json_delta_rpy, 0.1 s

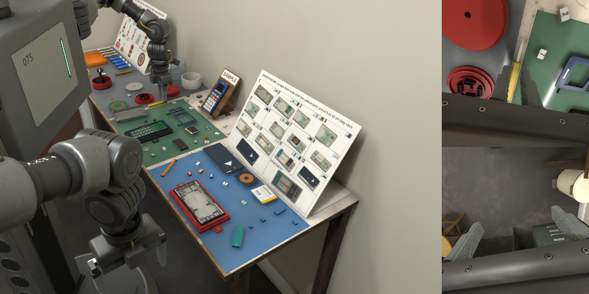R 399 -329 179, 0 0 -100, 73 69 0, 110. L 203 624 30, -1 0 -100, 64 -77 -1, 18. Base. Camera 613 -728 797, -10 80 -60, 99 12 0

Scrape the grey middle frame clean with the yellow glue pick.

{"left": {"position": {"x": 0.5, "y": 0.7, "z": -4.8}}}
